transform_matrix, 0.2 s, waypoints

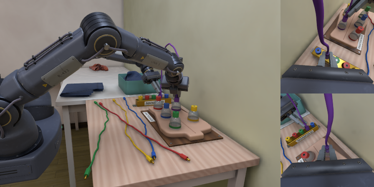R 700 -6 113, 41 58 -70, 81 -58 0, 12. L 695 200 76, 29 -65 -70, -91 -42 1, 12. Base. Camera 291 -810 363, 27 93 -27, 96 -27 1
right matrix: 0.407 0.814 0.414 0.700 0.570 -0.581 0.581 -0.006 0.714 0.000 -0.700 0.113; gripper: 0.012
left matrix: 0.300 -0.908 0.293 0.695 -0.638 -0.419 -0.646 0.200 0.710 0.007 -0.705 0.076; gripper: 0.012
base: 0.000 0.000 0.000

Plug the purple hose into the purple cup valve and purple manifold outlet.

right matrix: 0.408 0.813 0.416 0.701 0.571 -0.582 0.579 -0.006 0.713 0.001 -0.701 0.114; gripper: 0.000
left matrix: 0.299 -0.907 0.295 0.695 -0.641 -0.420 -0.643 0.200 0.707 0.003 -0.707 0.077; gripper: 0.000
